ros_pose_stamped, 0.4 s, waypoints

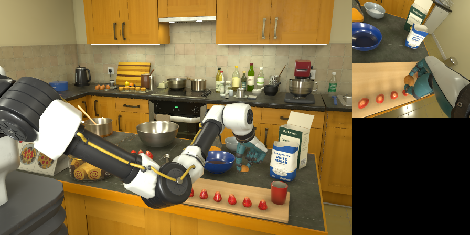R 551 -514 138, 3 19 -98, 83 -55 -8, 16, tips 15 25 124, 15 67 125, 6 44 64, -10 41 57, -21 41 52. Base. Camera -409 -657 557, 90 36 -25, 37 -93 -1
pose: {position: {x: 0.5506, y: -0.5139, z: 0.1379}, orientation: {x: -0.877, y: -0.471, z: -0.060, w: 0.075}}
gripper: {position: 0.0155}
thumb: {thumb_x: 0.0149, thumb_y: 0.0247, thumb_z: 0.1240}
index: {index_x: 0.0151, index_y: 0.0669, index_z: 0.1252}
middle: {middle_x: 0.0065, middle_y: 0.0435, middle_z: 0.0644}
ring: {ring_x: -0.0095, ring_y: 0.0410, ring_z: 0.0571}
little: {little_x: -0.0213, little_y: 0.0409, little_z: 0.0522}
base: {forward: 0.0000, left: 0.0000, turn_left: 0.000}

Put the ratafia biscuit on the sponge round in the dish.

pose: {position: {x: 0.5845, y: -0.3997, z: 0.1620}, orientation: {x: -0.797, y: -0.594, z: -0.050, w: 0.100}}
gripper: {position: 0.0009}
thumb: {thumb_x: 0.0152, thumb_y: 0.0328, thumb_z: 0.1222}
index: {index_x: 0.0159, index_y: 0.0598, index_z: 0.1238}
middle: {middle_x: 0.0065, middle_y: 0.0443, middle_z: 0.0632}
ring: {ring_x: -0.0103, ring_y: 0.0417, ring_z: 0.0566}
little: {little_x: -0.0212, little_y: 0.0416, little_z: 0.0508}
base: {forward: 0.0000, left: -0.0001, turn_left: 0.000}
